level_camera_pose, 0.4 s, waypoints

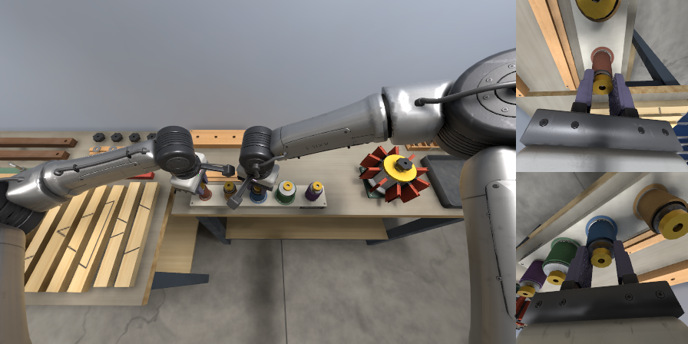R 0 489 230, 0 100 0, -93 0 37, 33. L -171 489 231, 0 100 0, -23 0 -97, 25. Base. Head 0 61. Camera 1449, 0 87 49, 100 0 0
R500622307500600500407500537033 L457622308500600500477500403025 B500500500 E500500

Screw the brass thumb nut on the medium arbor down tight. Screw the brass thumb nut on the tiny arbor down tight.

R500622307500600500400500499015 L458622307500600500476500403015
